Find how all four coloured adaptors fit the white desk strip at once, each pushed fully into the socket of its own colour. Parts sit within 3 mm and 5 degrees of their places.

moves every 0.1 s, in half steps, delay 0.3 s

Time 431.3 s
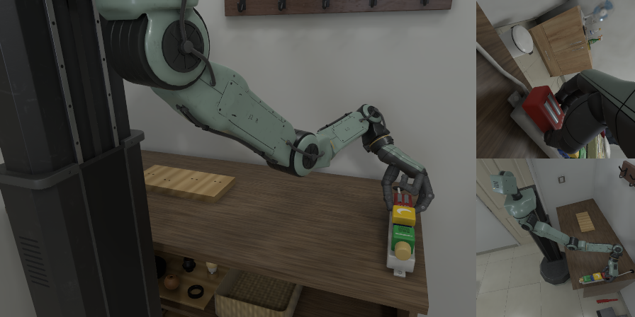C521 R606621469480584450592499461039t516527648i530585649m507585649r486552567e528572445

R498496501
hold
hold
R500500500t502524495i499489498m500489497
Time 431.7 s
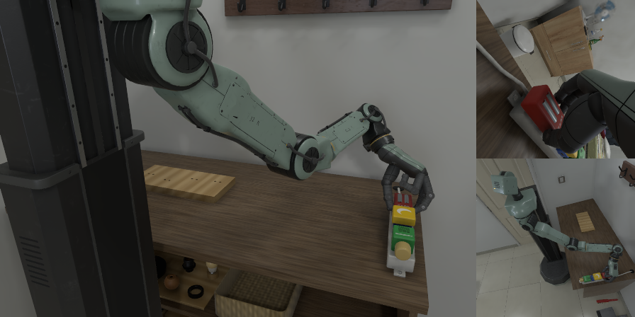C521 R606621469479584450592500462039t519527648i531585650m507585649r486552567e528573445

R500502500500500500500t499500500i500499500m500499500
Rt500499500i500501500m500501500
hold
Rt500500499i500501500m500501500
hold
Rt500496500i500505500m500504500r500500501
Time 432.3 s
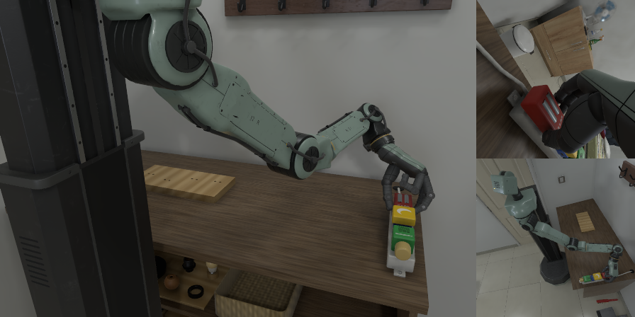C521 R606621469479584450592500462044t518524649i531587650m507587650r486552567e528573445

R501488502t501491500i500509500m500509500r500498505
R502468506t501497501i500504500m500504500r500499506
R507446508499498498500t501498500i500504500m500504500r500499506
R514432510501496497500t500498500i500504500m501504500r501499506
R516430509502494495500t500493500i500508500m501508500r501498505
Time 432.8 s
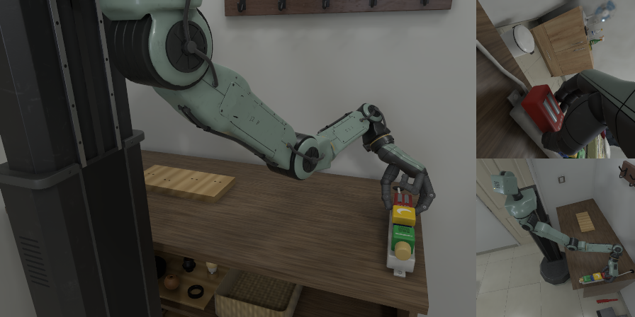C521 R606619469479584450592500462056t519519648i531594650m508593650r486551570e528572445

R520432508502494495500t500490500i500510500m500510500r501498504
R518442508501496497500t500489500i500511500m500511500r500499503
R515454507499498498500t500489500i500511500m500511500
R510474505i500507500m500507500
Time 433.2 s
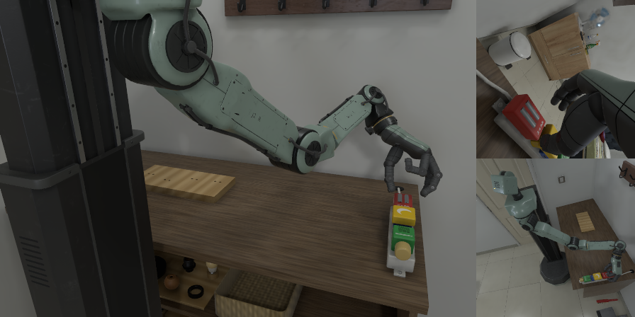C521 R609605471484585451594498465066t519515649i531600650m508599650r487549578e530569447

R504490500i500503500m500503500
Ri500499500
Ri500499500
hold
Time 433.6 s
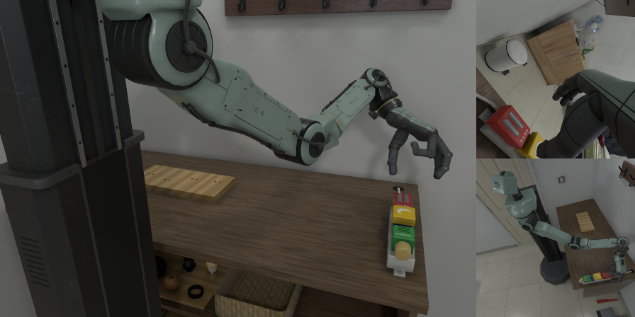C521 R612596473485586450594497467089t519503649i531612650m508611650r487549580e532565448

hold
hold
hold
hold
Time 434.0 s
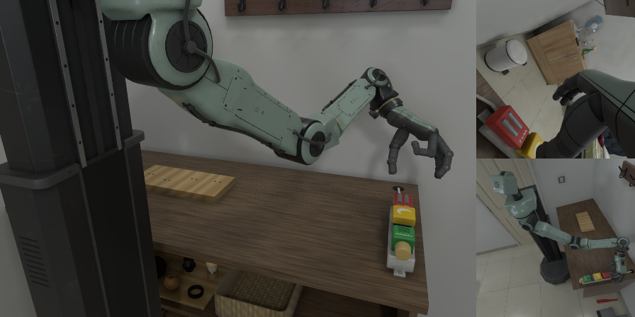C521 R612596472485586450594497467090t519502649i531611650m508611650r487549580e532565448

hold
hold
hold
hold
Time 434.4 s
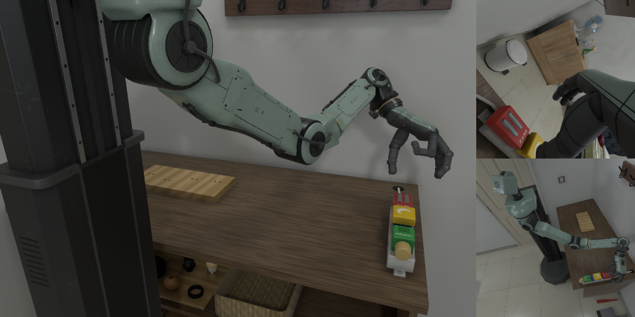C521 R612596472485586450594497467090t519502649i531611650m508611650r487549580e532565448

done
